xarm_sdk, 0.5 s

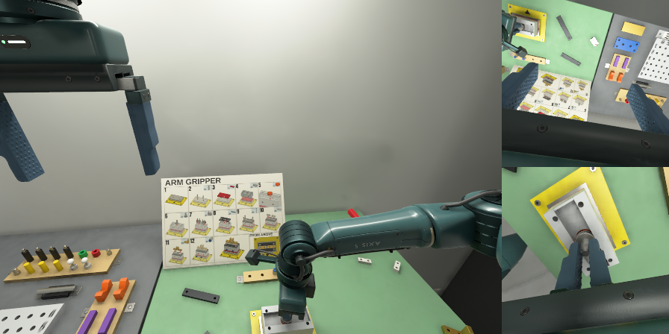R 370 -120 113, 0 0 -100, 97 -26 0, 11. L 325 137 511, 0 0 -100, 0 100 0, 110. Base. Head -6 26. Camera 121 -10 600, 89 -10 -44, -11 -99 0
right.set_servo_cartesian([369.6, -119.7, 112.6, -180.0, -0.1, 75.0])
right.set_gripper_position(81)
left.set_servo_cartesian([324.9, 136.6, 510.6, -179.9, 0.0, -180.0])
left.set_gripper_position(850)
base.move(0.0, 0.0, 0.0)
head.move(-6.2, 26.4)

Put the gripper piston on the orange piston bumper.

right.set_servo_cartesian([369.6, -119.8, 96.5, -180.0, -0.1, 75.0])
right.set_gripper_position(2)
left.set_servo_cartesian([324.8, 136.7, 510.6, -179.9, 0.0, -180.0])
base.move(-0.1, 0.0, 0.0)
